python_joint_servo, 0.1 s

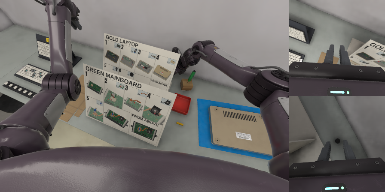R joints 73 23 -87 51 -52 1 -114, 686 -111 44, 30 34 -89, 75 -66 0, 32. L joints 59 14 0 67 48 -106 125, 692 391 315, 43 0 -90, 0 -100 0, 14. Torso joints 747. Base. Camera 125 6 643, 52 5 -85, 9 -100 0
right.servo_j([1.277, 0.400, -1.526, 0.889, -0.901, 0.024, -1.986])
right.gripper.move(0.032)
left.servo_j([1.028, 0.250, 0.006, 1.173, 0.835, -1.853, 2.180])
left.gripper.move(0.014)
torso.move(0.747)
base.move(0.000, 0.000, 0.000)

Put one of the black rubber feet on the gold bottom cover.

right.servo_j([1.253, 0.334, -1.546, 0.789, -0.857, 0.046, -2.016])
